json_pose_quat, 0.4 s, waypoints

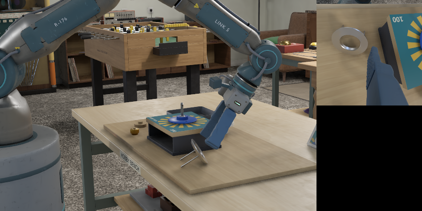R 533 -166 80, -49 32 -81, 43 90 9, 90. Camera -70 -1352 460, 36 91 -22, 93 -37 -4
{"arm": {"position": [0.533, -0.166, 0.080], "rotation": [0.286, -0.197, -0.931, -0.110], "gripper": 0.090}}

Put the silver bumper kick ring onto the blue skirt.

{"arm": {"position": [0.511, -0.157, 0.047], "rotation": [0.294, -0.200, -0.928, -0.108]}}
